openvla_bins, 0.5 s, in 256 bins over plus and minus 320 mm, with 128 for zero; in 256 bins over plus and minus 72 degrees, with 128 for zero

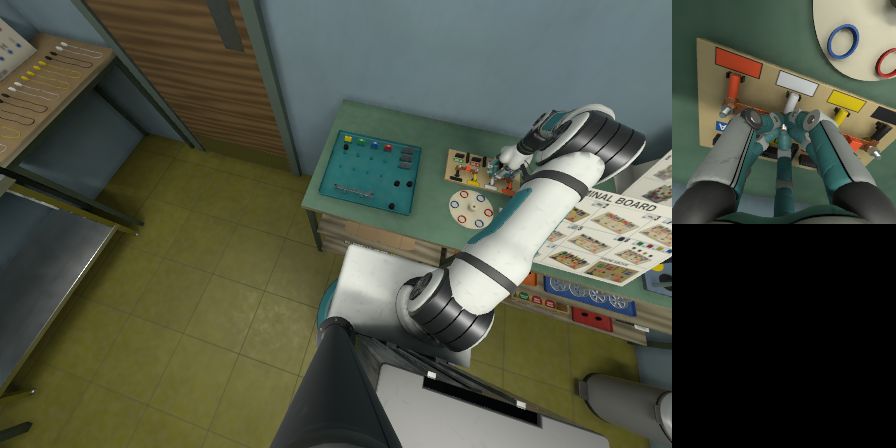R 648 -205 907, 0 36 93, -62 -73 28, 10, tips 0 -13 146, 12 -4 146, 8 11 146, -7 11 146, -13 -4 147. Base. Camera 818, 0 -36 -93

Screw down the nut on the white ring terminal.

128 128 128 128 165 222 10 128 128 128 128 128 128 128 128 128 127 128 128 128 128 128 128 128 128
